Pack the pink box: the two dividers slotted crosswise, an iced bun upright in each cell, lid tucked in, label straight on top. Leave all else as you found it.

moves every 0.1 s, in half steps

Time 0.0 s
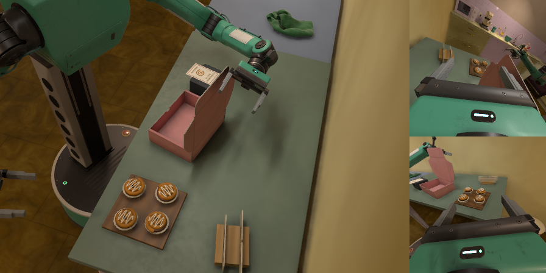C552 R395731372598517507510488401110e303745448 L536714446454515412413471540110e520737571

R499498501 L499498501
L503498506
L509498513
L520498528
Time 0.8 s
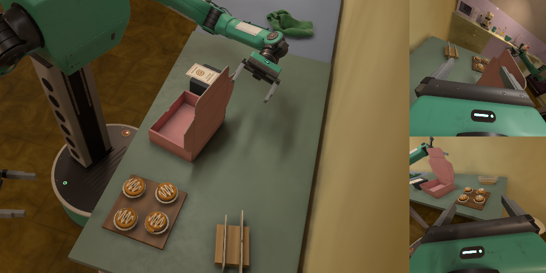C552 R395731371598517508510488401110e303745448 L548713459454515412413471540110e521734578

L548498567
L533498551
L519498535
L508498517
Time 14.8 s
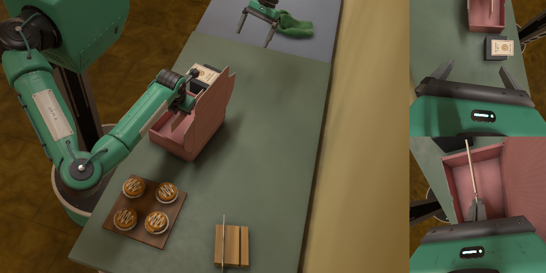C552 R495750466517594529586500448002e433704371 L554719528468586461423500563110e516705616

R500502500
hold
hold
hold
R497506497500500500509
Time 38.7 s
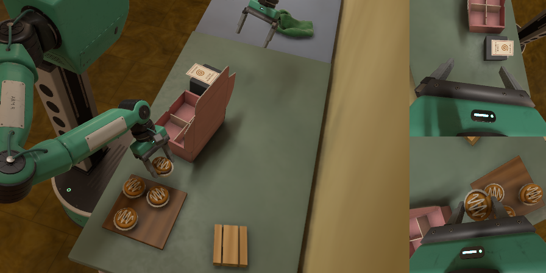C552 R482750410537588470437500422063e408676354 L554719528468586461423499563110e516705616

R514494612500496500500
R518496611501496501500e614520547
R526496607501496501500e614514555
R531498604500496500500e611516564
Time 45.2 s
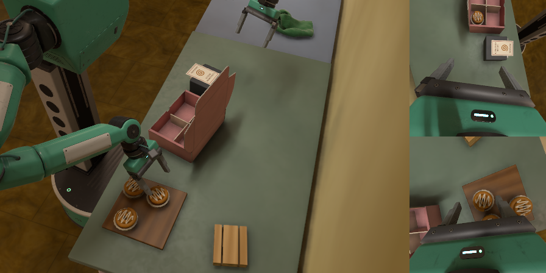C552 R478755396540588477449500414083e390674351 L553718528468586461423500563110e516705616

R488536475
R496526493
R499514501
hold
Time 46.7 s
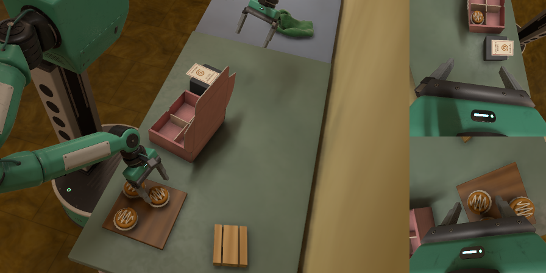C552 R478761394540588476449500414083e389677351 L553719528468586461423500563110e516704616

R506530497
R506540497
R501544499
R499542499500500500497e517518503
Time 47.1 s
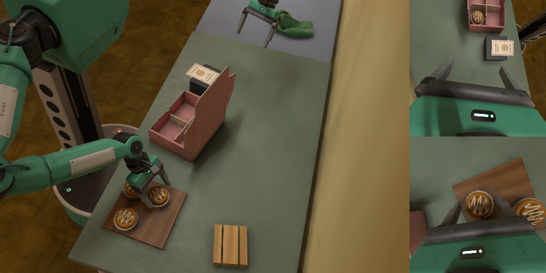C552 R479769393540588476448500414083e392680352 L554719528468586461423499563110e516704616

R497532500e515508502
R497520500500500500484e510508502
R499510501e507506502
hold
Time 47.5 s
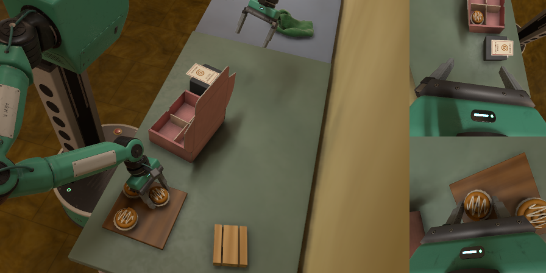C552 R479773393540588476448500414067e393682352 L553719528468586461423500563110e516705616

R499508501
hold
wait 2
R499498501500500500496
R499486501500500500509
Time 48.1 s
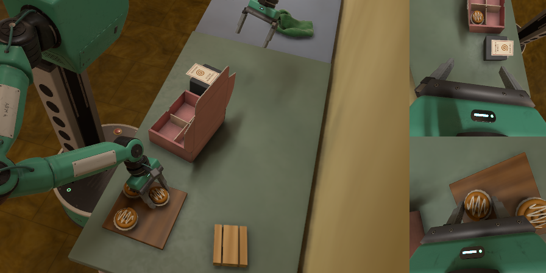C552 R479773393540588476448500414065e393682352 L553719528468586461423500563110e516705616

R500460500
R499436501500500500497
R498422507500500500509e487466495
R501422518e500466497
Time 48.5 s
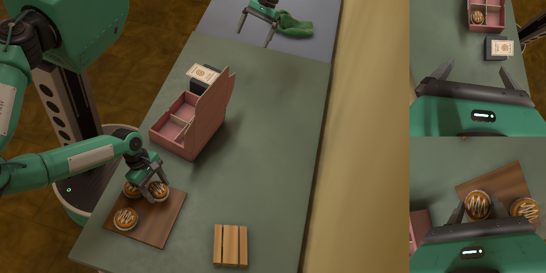C552 R479762394540588476448500414064e390678351 L553719528468586461423500563110e516705616

R508440547500500500497e534476501
R513462578500500500509
R516480600
R517488607500500500497
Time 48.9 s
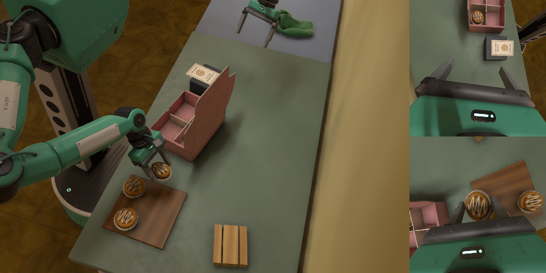C552 R481753408540588476448500414063e402676353 L554719528468586461423499563110e516705616

R517492607e612516530
R519492605e617516541
R523494604e617514547
R530498603e615520557
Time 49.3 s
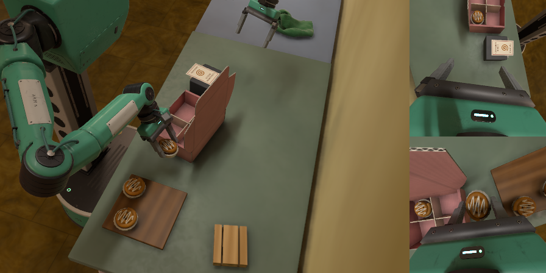C552 R485752427540588476448500414061e425679361 L554719528468586461423499563110e516705616

R543502594e607520562
R554508581e593520561
R559514557
R557514535
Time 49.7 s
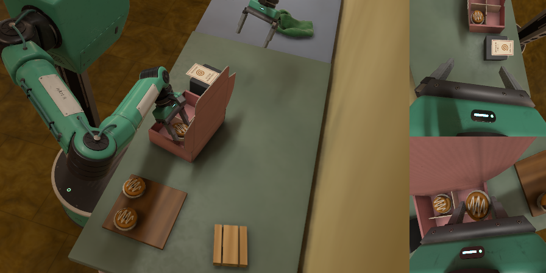C552 R496753447540588476448500415061e445683374 L554719528468586461423500563110e516705616

R542512516
R527506508
hold
R501498501
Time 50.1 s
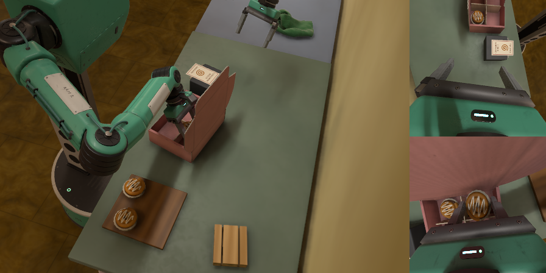C552 R503755449540588476448500414061e449685377 L554719528468586461423500563110e516705616

hold
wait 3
R494500497
hold
hold
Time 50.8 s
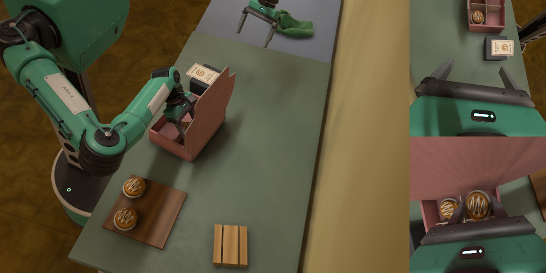C552 R502756449540588476448500414061e449685377 L554719528468586461423500563110e516705616

hold
R497506500500498500500
R496516501
R494534500
R494550500e501526507
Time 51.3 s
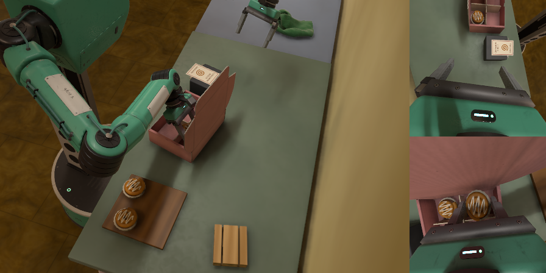C552 R502758449540588476449500414061e449687377 L554719528468586461423500563110e516705616

R496560498e501532510
R497558500e501532510
R497548500
R497534500
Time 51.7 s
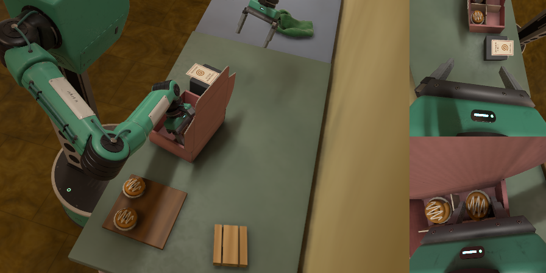C552 R502770449540588476449500414061e449694379 L554719528468586461423500563110e516705616

R497522500
R497514500
hold
R496506498500500500516
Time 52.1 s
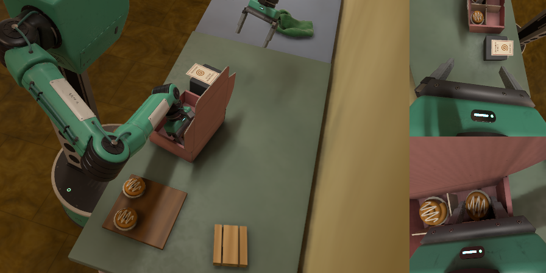C552 R502774450541588476449500414061e448696380 L553719528468586461423500563110e516705616

hold
hold
hold
hold
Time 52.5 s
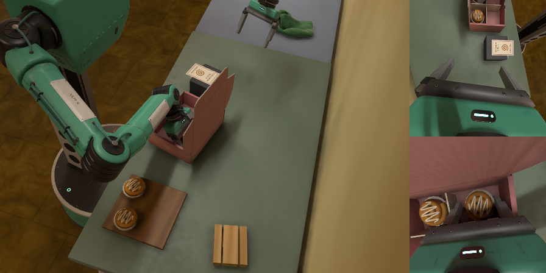C552 R502775449541588476449500414077e448696380 L554719528468586461423499563110e516705616

hold
hold
hold
R499488499
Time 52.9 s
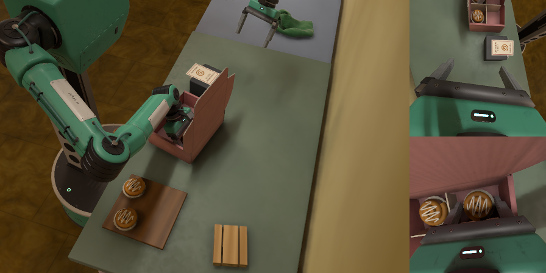C552 R502775449541588476449500414077e448696380 L554719528468586461423500563110e516705616

R499476499
R499458501
R499442501500500500503e505464493
R499428499e506450492
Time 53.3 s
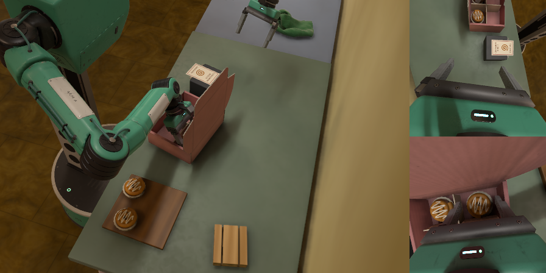C552 R502765449541588476449500414080e448692379 L554719528468586461423500563110e516705616

R494424497500500500503e500452489
R478436482501502501500
R460456463501506501500
R443482438501508501500
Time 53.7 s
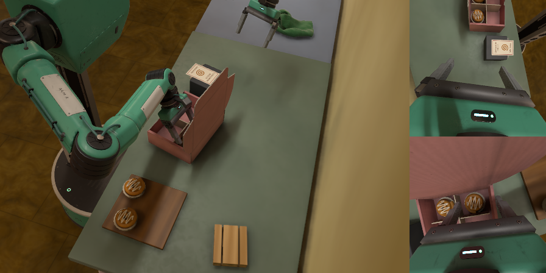C552 R498755446540589476448500415083e445684374 L554719528468586461423500563110e516704616

R434502423501510501500e420492443
R431508411503512503500e406488440
R437502408503514503500e400482442
R438498407501512504500
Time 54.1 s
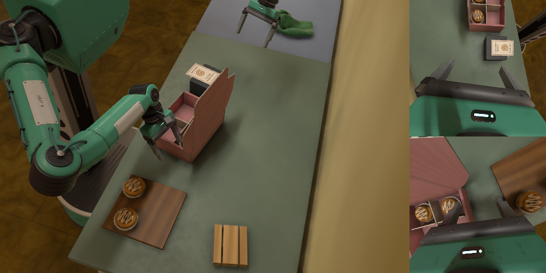C552 R484755426536590474440501420083e426681361 L554719528468586461423500563110e516705616

R441496407501512504500
R441496407503512503500
R441494404503514503500e381476469
R441492404503512503500e383474480
